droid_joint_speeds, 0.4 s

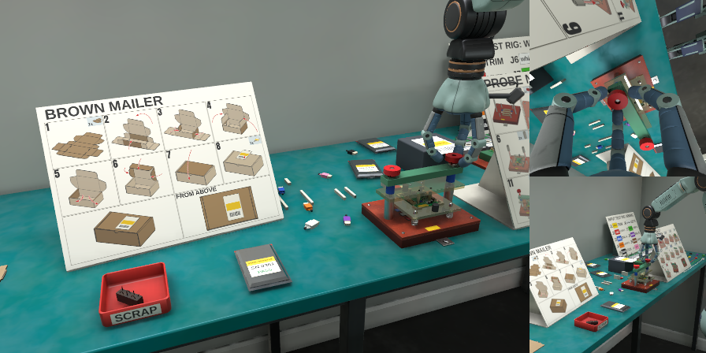R joints 9 3 114 2 52 -134, 381 -62 132, 0 0 -100, -55 84 0, 35, tips 0 -25 147, 22 13 147, -22 13 146. Torso joints 163. Base. Camera -232 486 424, 89 -24 -39, -28 -96 -5

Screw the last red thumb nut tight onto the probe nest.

[-0.01, 0.00, 0.00, -0.02, 0.01, -0.84, 0.75, 0.000, 0.000, 0.000, 0.000, 0.000, 0.000, 0.000, 0.000, 0.000, 0.000, 0.000, 0.000, 0.000]
